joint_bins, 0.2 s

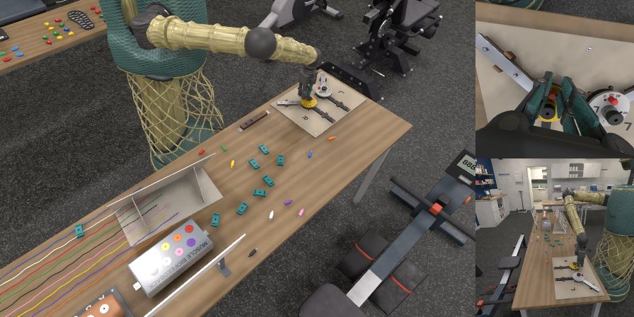R joints 102 5 54 91 -75 -56 -69, 708 146 52, 0 0 -100, 55 83 0, 19. Torso joints 688. Base. Camera 948 -1230 1232, -25 56 -79, 91 42 0

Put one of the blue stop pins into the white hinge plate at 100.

129 129 130 129 128 126 128 44 128 128 128 128
